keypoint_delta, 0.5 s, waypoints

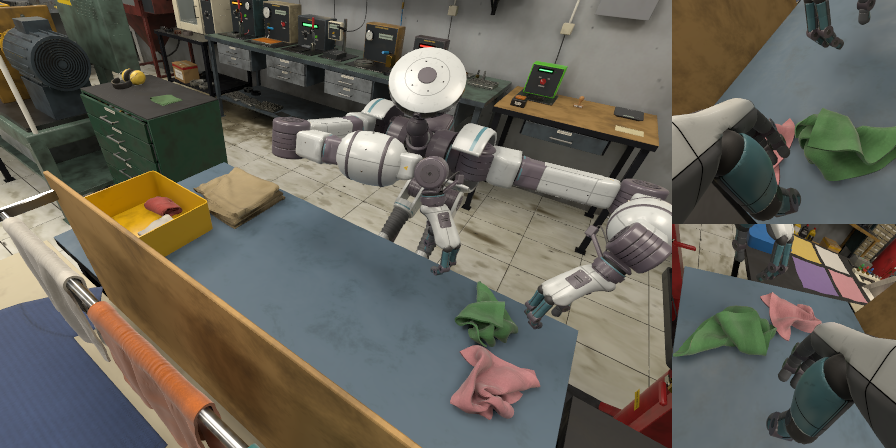R 317 671 734, -4 99 16, 29 17 -94, 47, tips 22 24 153, 30 91 155, 6 91 155. L 566 688 558, 8 99 6, 96 -10 27, 46, tips 21 -25 153, 30 -91 155, 6 -91 154. Base. Camera 825, 3 61 79, 100 -5 0

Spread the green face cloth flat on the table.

R500500500501501496499499504t500501500i500500500m500501500 L479529541447513470452484524t500499500i500501500m500501500 B500500500
